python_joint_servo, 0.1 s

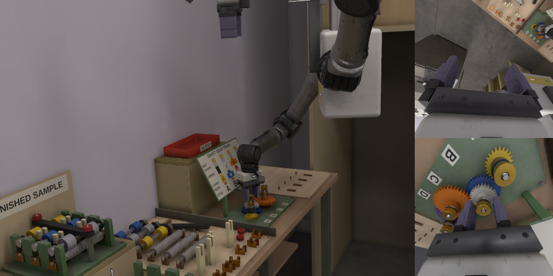R joints 28 30 -70 104 36 -86 -64, 358 -107 77, 1 0 -100, 76 65 1, 36. L joints 12 125 12 104 130 -103 19, 327 461 729, 0 0 -100, 0 -100 0, 94. Torso joints 498. Base. Camera 173 1678 756, 18 -95 -23, -98 -17 -7
right.servo_j([0.491, 0.522, -1.226, 1.820, 0.630, -1.507, -1.118])
right.gripper.move(0.036)
left.servo_j([0.214, 2.180, 0.203, 1.813, 2.277, -1.798, 0.323])
left.gripper.move(0.094)
torso.move(0.498)
base.move(0.000, 0.000, 0.000)

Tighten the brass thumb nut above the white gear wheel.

right.servo_j([0.506, 0.527, -1.244, 1.820, 0.642, -1.497, -1.180])
